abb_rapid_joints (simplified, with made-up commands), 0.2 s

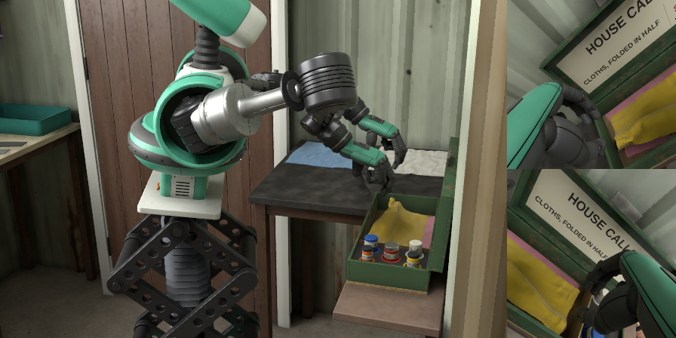R joints 124 32 -121 133 -128 85 -59, 436 -81 938, 16 -6 -98, 95 -25 17, 22, tips 15 28 124, 23 65 125, 7 65 125, -10 40 66, -22 39 59. L joints 69 55 -67 125 43 -64 47, 502 96 940, 16 -6 -99, -90 39 -17, 26, tips 15 -26 124, 24 -67 125, 6 -67 126, -10 -40 66, -22 -40 59. Torso joints 237. Base. Camera 161 -1409 1487, -1 94 -34, 100 0 -3
T_ROB_R: MoveAbsJ [124.1,32.0,-121.2,133.0,-127.6,84.5,-59.3], v10, fine, tool0;
T_ROB_R: g_MoveTo 21.6;
T_ROB_R: Set_thumb [15.1,28.4,124.4];
T_ROB_R: Set_index [23.5,65.0,125.4];
T_ROB_R: Set_middle [6.7,65.0,125.4];
T_ROB_R: Set_ring [-10.0,40.0,65.8];
T_ROB_R: Set_little [-21.6,38.7,59.2];
T_ROB_L: MoveAbsJ [69.5,55.5,-67.2,124.8,43.3,-64.0,47.3], v10, fine, tool0;
T_ROB_L: g_MoveTo 25.8;
T_ROB_L: Set_thumb [14.9,-26.3,124.0];
T_ROB_L: Set_index [23.9,-67.0,125.4];
T_ROB_L: Set_middle [6.3,-67.2,125.5];
T_ROB_L: Set_ring [-9.6,-40.1,65.9];
T_ROB_L: Set_little [-21.6,-39.5,59.1];
Set_torso [236.6];
Set_base [0.0,0.0,0.0];

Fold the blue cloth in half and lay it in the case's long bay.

T_ROB_R: MoveAbsJ [124.1,32.0,-121.2,132.9,-127.6,84.5,-59.3], v50, fine, tool0;
T_ROB_R: g_MoveTo 21.4;
T_ROB_R: Set_thumb [14.8,28.3,124.1];
T_ROB_R: Set_index [24.2,65.7,125.5];
T_ROB_R: Set_middle [6.6,65.5,125.0];
T_ROB_R: Set_little [-21.4,38.7,59.3];
T_ROB_L: g_MoveTo 26.4;
T_ROB_L: Set_thumb [15.0,-26.1,124.2];
T_ROB_L: Set_index [23.9,-67.1,125.3];
T_ROB_L: Set_middle [6.3,-67.2,125.6];
T_ROB_L: Set_little [-21.5,-39.5,59.1];
Set_base [1.1,-1.5,1.2];
